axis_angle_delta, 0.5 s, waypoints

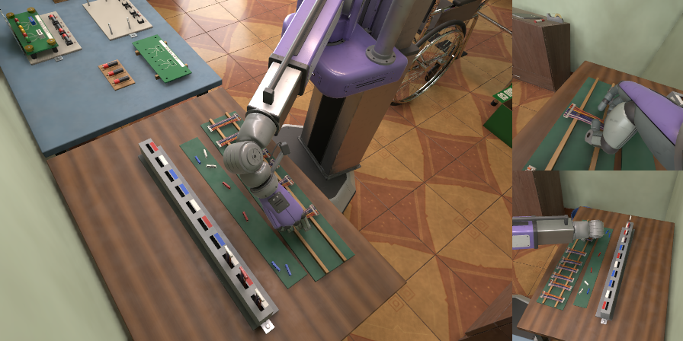R 390 486 832, -42 -5 -91, -12 99 0, 5, tips 18 31 104, 18 65 105, 6 36 87, -8 31 79, -18 32 70. Base. Camera 707 788 1593, -30 -50 -81, -90 43 7

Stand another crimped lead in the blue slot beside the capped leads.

position: 0.0 0.0 -2.3; rotation: 0.66 -0.14 -0.74 0.6; gripper: 0.6; thumb: 0.0 0.0 0.0; index: 0.0 0.0 0.0; middle: 0.0 0.0 0.0; ring: 0.0 0.0 0.0; little: 0.1 0.0 0.0
base: 0.0 0.0 0.0
